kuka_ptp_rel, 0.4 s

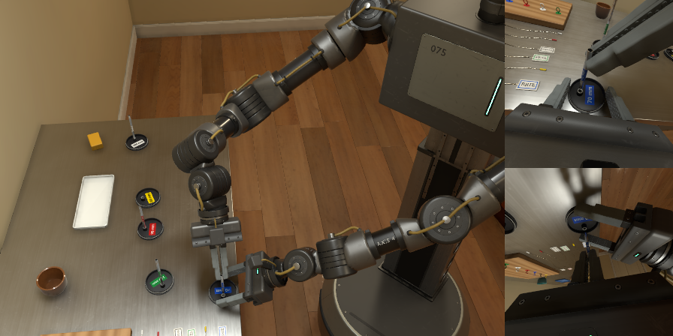R joints 50 29 -32 71 -71 -23 49, 677 -223 966, 40 49 -78, -77 64 0, 5. L joints 54 -17 -78 29 -9 -6 -127, 675 -223 900, 56 -67 -49, -77 -64 0, 66. Torso joints 843. Camera 1122 257 1961, -53 -46 -71, -65 76 -1

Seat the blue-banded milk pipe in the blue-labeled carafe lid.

R: PTP_REL {A1 -0.34, A2 -0.08, A3 -0.09, A4 -0.49, A5 0.62, A6 0.12, A7 -0.76}
R: GRIP(0.0)
L: GRIP(57.8)
